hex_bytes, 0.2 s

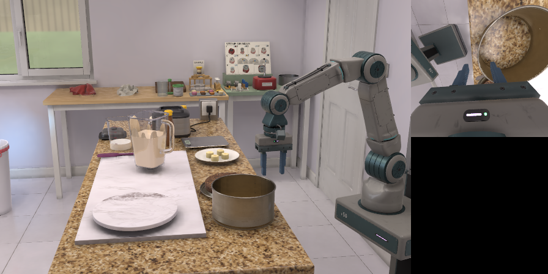R 215 518 1430, 1 100 1, -98 1 -18, 50. Base. Camera 669, 0 27 96, 100 1 0

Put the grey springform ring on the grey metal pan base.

80A7F88E87EE815803B33800800800
